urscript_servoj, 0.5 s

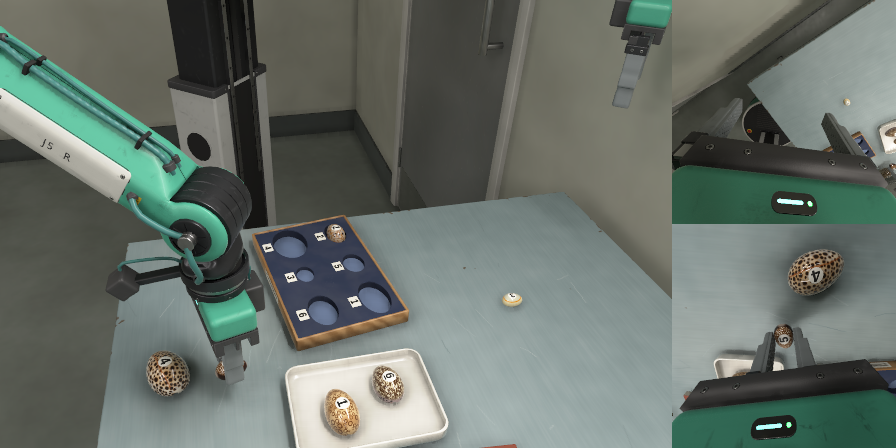R joints -21 77 -17 102 66 -56 142, 347 -564 898, 0 0 -100, -83 56 0, 25. L joints 75 11 -82 73 -106 91 -118, 651 -14 1108, 0 0 -100, 0 -100 0, 110. Torso joints 859. Camera 682 -892 1412, -41 71 -58, 87 50 0
servoj([-0.3721, 1.3467, -0.3036, 1.7731, 1.1587, -0.9736, 2.4863]) # right
rq_move(196) # right
servoj([1.3087, 0.1856, -1.4288, 1.2803, -1.8448, 1.5832, -2.0668]) # left
rq_move(0) # left
set_torso([0.859])

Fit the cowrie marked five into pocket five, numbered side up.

servoj([-0.3257, 1.3889, -0.3266, 1.9430, 1.1217, -1.0533, 2.2797]) # right
rq_move(212) # right
